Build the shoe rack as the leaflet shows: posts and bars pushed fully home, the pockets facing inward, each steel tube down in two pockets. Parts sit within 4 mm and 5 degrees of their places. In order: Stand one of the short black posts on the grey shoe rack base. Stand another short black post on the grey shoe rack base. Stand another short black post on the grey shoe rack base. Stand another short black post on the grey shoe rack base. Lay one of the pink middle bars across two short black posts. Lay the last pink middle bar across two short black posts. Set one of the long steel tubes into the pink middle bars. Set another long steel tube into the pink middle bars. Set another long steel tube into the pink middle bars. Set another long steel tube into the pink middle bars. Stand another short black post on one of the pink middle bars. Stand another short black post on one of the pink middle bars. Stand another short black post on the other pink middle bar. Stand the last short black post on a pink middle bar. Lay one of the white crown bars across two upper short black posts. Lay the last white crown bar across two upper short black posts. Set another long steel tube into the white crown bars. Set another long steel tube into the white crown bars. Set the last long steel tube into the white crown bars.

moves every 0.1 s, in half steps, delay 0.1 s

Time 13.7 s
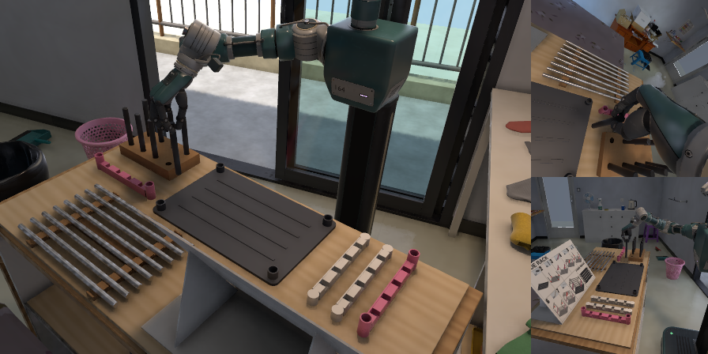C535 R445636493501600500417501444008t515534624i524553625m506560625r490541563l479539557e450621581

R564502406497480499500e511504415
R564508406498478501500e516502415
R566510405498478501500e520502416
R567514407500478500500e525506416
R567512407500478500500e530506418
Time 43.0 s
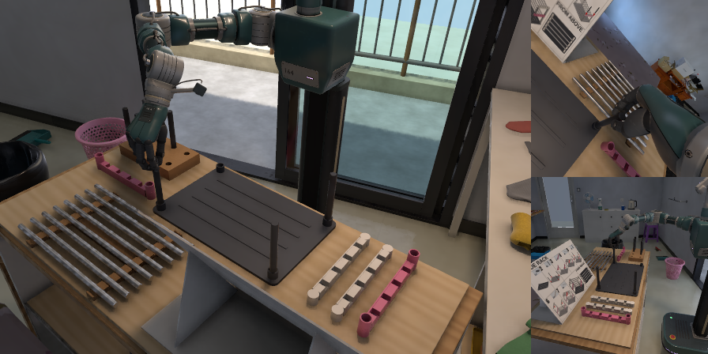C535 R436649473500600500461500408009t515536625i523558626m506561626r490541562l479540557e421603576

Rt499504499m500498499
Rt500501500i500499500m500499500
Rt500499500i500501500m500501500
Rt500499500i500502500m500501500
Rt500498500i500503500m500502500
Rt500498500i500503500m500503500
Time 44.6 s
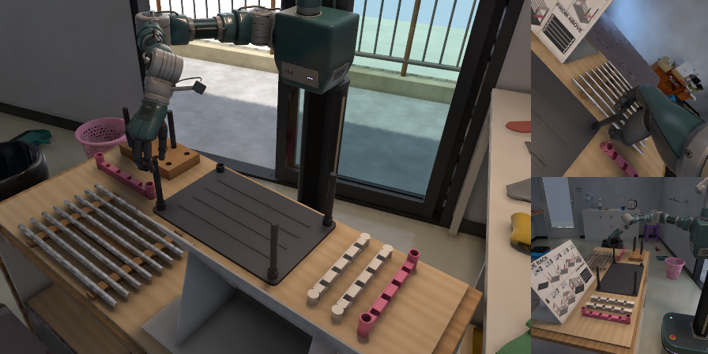C535 R435646473500600500461500408036t515521624i524572626m506573625r490540566l478539559e421603576

R502440523
R500444553
R501454581
R498472605
R497492612e476500600
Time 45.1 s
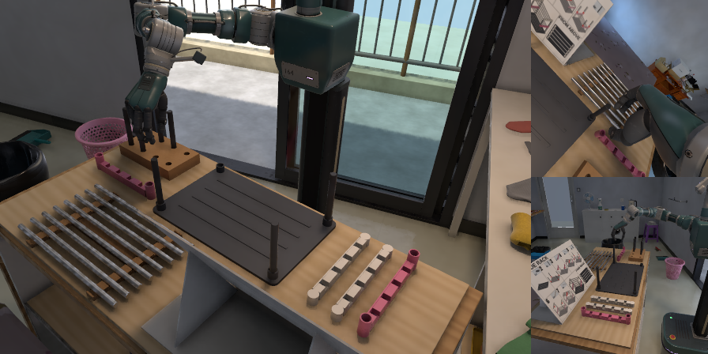C535 R435633485500600499461499408036t515521624i524572626m506573625r490540566l478539559e419598584

R498508614e481506606
R498516614e488510607
R498516614
R500510613
R501512610
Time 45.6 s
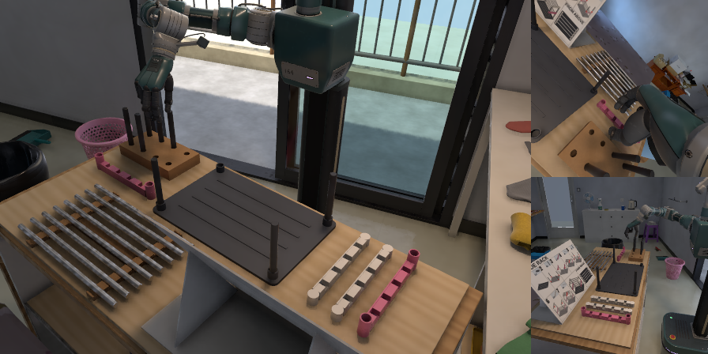C535 R434635514500600499461499408036t515521624i524572626m506573625r490540566l478539559e415599611

R500514604
R501516581
R500514557
R502510532
R501506517
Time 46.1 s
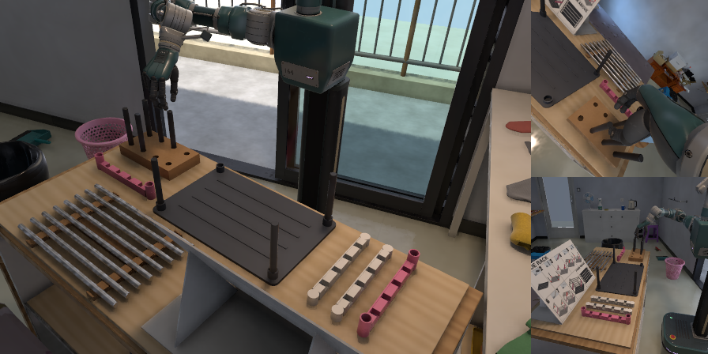C535 R433639535500600499461499408036t515521624i524572626m506573625r490540566l478539559e418604635

hold
hold
hold
R504512503503502501500t500505500i500494500m500495500
R504528503
R505540502i500493500m500495500
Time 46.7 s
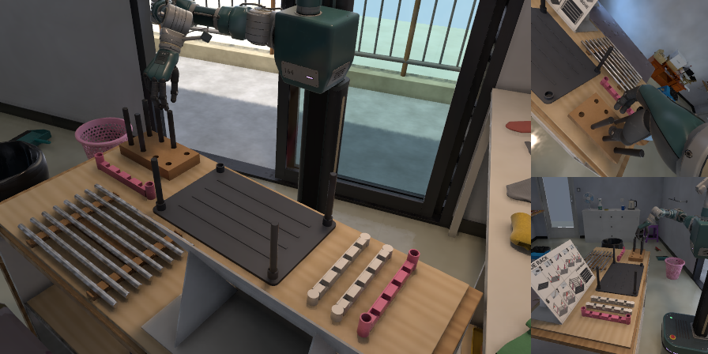C535 R433641536500600501460501408031t515524624i524569626m506570626r490540566l478539559e419605637

R503542501500500500500t500504500i500494500m500495500
R503536501i500494500m500495500
R503526501t500504500i500493500m500495500
R503514501t500504500i500493500m500495500
Rt500504500i500493499m500494500
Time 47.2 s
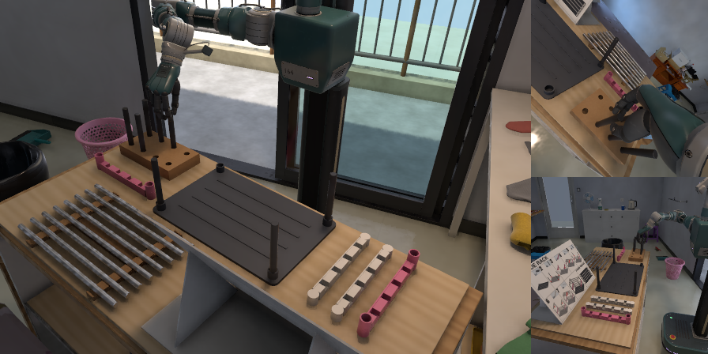C535 R433650536500600501460501408016t515529624i524559626m506562626r490540566l478539559e419607638

Rt500504500i500493499m500494500
Rt500502500m500494500
Rt500503499i500499500m500499499
Rr500501498l501500499
Rl501500498
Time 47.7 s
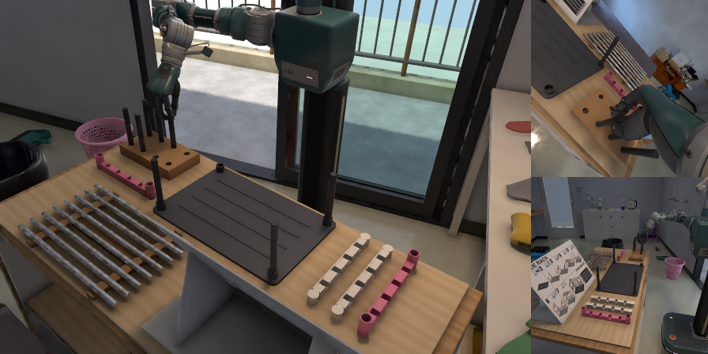C535 R433650536500600501460501408010t515531625i524553626m506558626r490540566l478539559e419607638

R504496500r500501498
R504480500
R504462498
R504454498
R509454496e498482496
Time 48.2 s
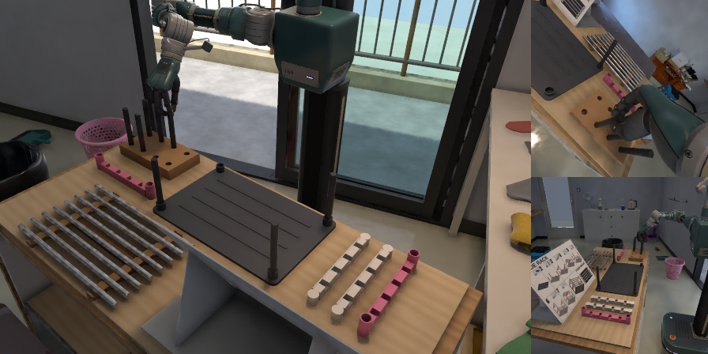C535 R433645536500600501460501408010t515532624i524554626m506559626r490541563l479540557e419607638

R528460485
R552466469
R576474455
R591480449
R598496450e489474397
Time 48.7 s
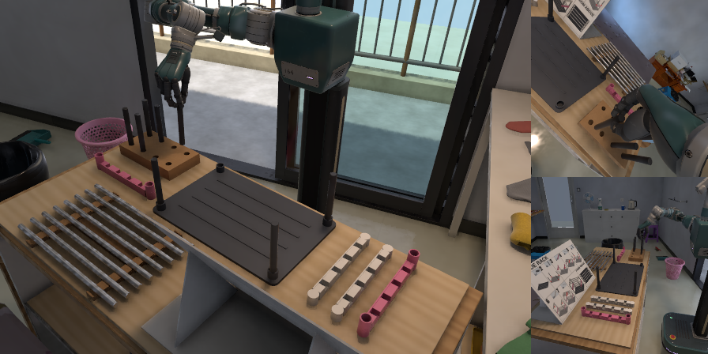C535 R445637529500600501460501408010t515532624i524554626m506559626r490541563l479540557e416602627

R593510454e495478401
R573518468
R549518477
R529514486
R516508492
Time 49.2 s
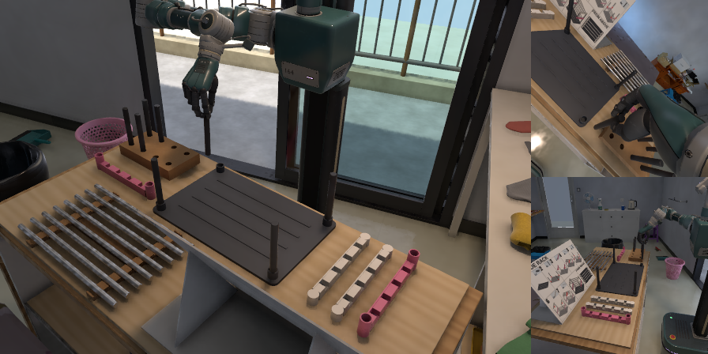C535 R462640520500600501460501408010t515532624i524554626m506559626r490541563l479540557e415597604

R510502498
R504500500
hold
hold
Rt501503500i499498499m500498499r500500499l500500499
